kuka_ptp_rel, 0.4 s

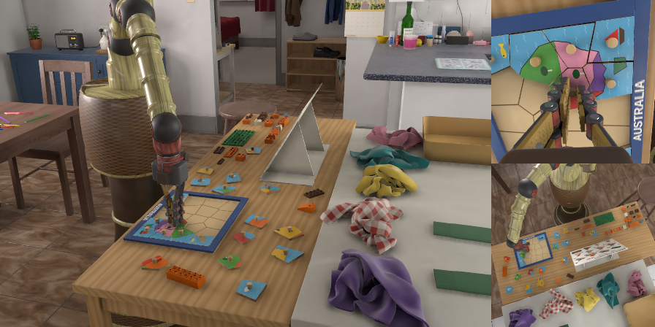R joints 31 54 27 55 0 44 43, 659 -376 35, 0 0 -100, -96 -28 0, 9. Torso joints 307. Base. Camera 1633 -1225 725, -59 72 -38, 78 62 -3

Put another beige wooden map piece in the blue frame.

PTP_REL {A1 0.09, A2 0.47, A3 -0.13, A4 -0.36, A5 0.16, A6 0.14, A7 -0.24}
GRIP(25.2)
